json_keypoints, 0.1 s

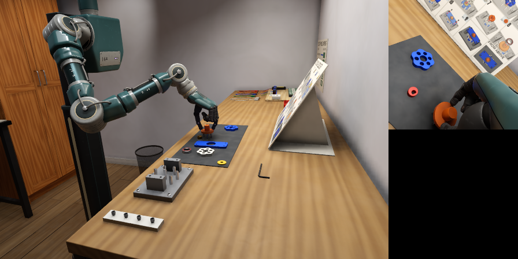R 548 -36 49, -1 -1 -100, 97 23 -1, 19, tips 15 23 124, 15 70 125, 6 44 75, -10 40 66, -22 39 60. Base. Camera 832 -896 318, -35 89 -30, 94 35 -6
{"arm": {"points": [549.6, -35.0, 168.5, 529.3, -40.1, 48.7, 567.5, -31.2, 48.3], "thumb": [15.1, 22.7, 124.2], "index": [15.0, 70.3, 125.4], "middle": [6.4, 43.6, 74.8], "ring": [-9.9, 40.0, 65.8], "little": [-21.6, 38.8, 60.0]}, "base": [0.0, 0.0, 0.000]}

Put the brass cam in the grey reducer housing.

{"arm": {"points": [549.6, -35.0, 168.7, 532.8, -39.4, 48.9, 564.1, -32.0, 48.6], "thumb": [15.1, 27.7, 124.2], "index": [15.0, 65.3, 125.4], "middle": [6.3, 44.3, 74.4], "ring": [-10.7, 40.2, 66.3], "little": [-20.8, 38.8, 59.8]}, "base": [-0.2, -0.2, 0.000]}
